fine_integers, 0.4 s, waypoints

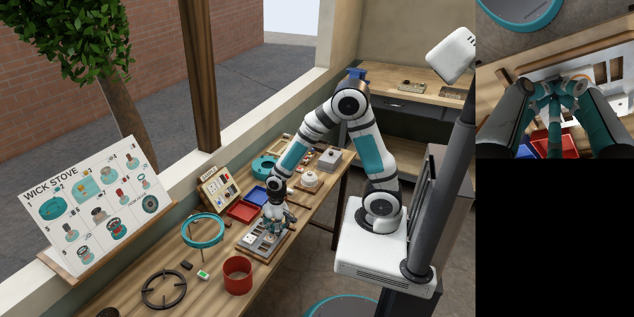R 421 7 64, 0 1 -100, 99 10 1, 12, tips 0 -14 146, 13 -5 146, 8 11 146, -8 12 146, -14 -5 146. Base. Camera 134 960 1056, 35 -76 -54, -92 -39 -5
42134,667,6358,-21053,-23306,-119,1221,0,-1450,14608,1316,-468,14576,836,1093,14572,-805,1152,14586,-1372,-463,14638,0,0,0

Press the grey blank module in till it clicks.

41868,647,4669,-21030,-23275,-30,1465,0,-1578,14693,1460,-473,14656,843,1152,14650,-800,1154,14622,-1238,-425,14597,-1,-4,0
